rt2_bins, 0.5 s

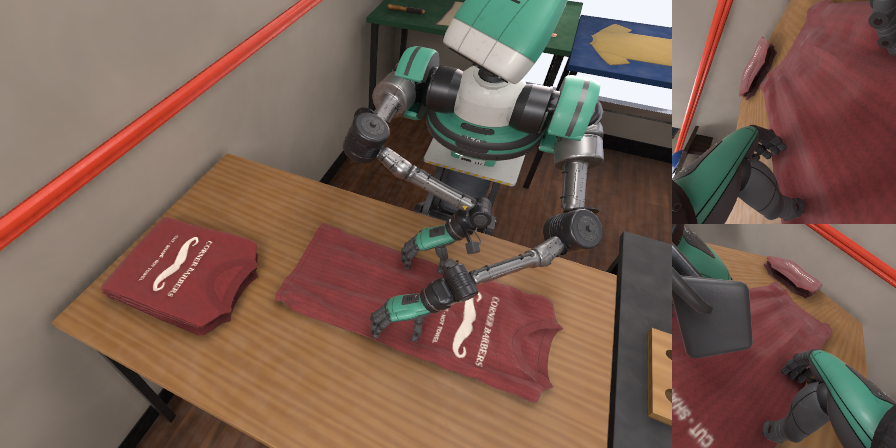R 423 -12 819, 13 1 -99, 28 -96 2, 71, tips 16 4 125, 21 90 125, 4 91 125, -13 91 121, -27 90 109. L 635 -10 817, 31 2 -95, -16 99 -4, 72, tips 14 -3 124, 20 -89 125, 4 -91 125, -12 -91 121, -28 -92 108. Base. Camera 1127 102 1746, -59 -32 -74, -45 89 -3

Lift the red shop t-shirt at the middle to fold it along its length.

0 128 128 127 128 128 128 92 128 135 128 128 124 128 128 125 128 128 123 128 129 123 129 128 128 127 128 128 128 85 128 122 128 128 131 128 128 129 128 128 133 128 128 132 129 128 128 128
